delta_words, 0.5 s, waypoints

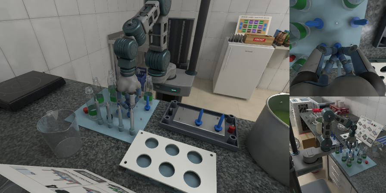R -68 403 544, 0 100 0, 37 0 -93, 11, tips 0 -14 158, 15 0 158, 0 15 158, -14 0 159. Base. Camera 484, 1 55 84, 100 -1 0

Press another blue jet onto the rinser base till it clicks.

R up 3 close 11t500526484i465500473m500463473r536500473 B500500500
